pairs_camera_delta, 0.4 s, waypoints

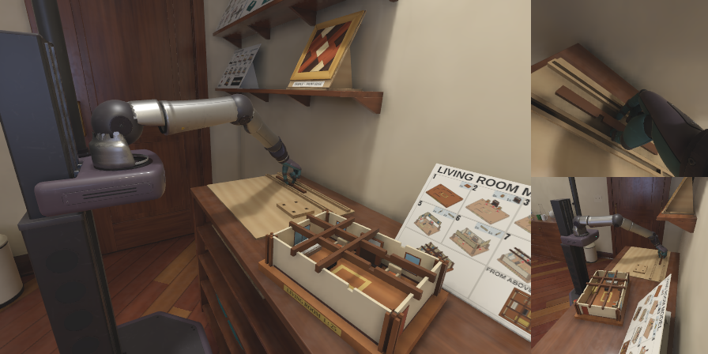R 124 25 1294, -2 95 32, 88 -14 45, 10, tips 15 28 124, 15 64 125, 6 44 74, -10 40 66, -22 39 60. Base. Camera 460, 2 -95 -32

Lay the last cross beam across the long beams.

position x=+0 y=+2 z=+0 rotation rx=-0.1 ry=+0.0 rz=+0.1 grip=-8 thumb thumb_x=+0 thumb_y=+5 thumb_z=+0 index index_x=+1 index_y=-5 index_z=+0 middle middle_x=+0 middle_y=+0 middle_z=-1 ring ring_x=+0 ring_y=+0 ring_z=+0 little little_x=+0 little_y=+0 little_z=+0 | base forward=+0 left=+0 turn_left=+0.0
